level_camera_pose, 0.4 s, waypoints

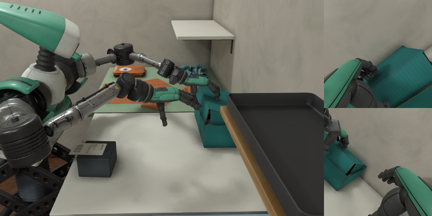R 56 416 917, 44 88 15, 85 -47 26, 96, tips 15 -10 124, 21 104 125, 4 104 126, -13 105 122, -28 102 104. L 189 474 1169, 40 92 0, -92 40 3, 65, tips 15 -8 124, 21 -88 125, 4 -88 125, -12 -88 122, -28 -88 110. Base. Camera 1418, 0 40 92, 100 0 0
R514604479544588515585453526096t500500500i500500500m500500500r500500500l500500500 L547619542540592500408540503065t500500500i500500500m500500500r500500500l500500500 B500500500

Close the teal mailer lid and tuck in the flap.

Ri500500499l500501500 L546621542528596500404528503065t500502500i500503500m500502500r500499500l499499500
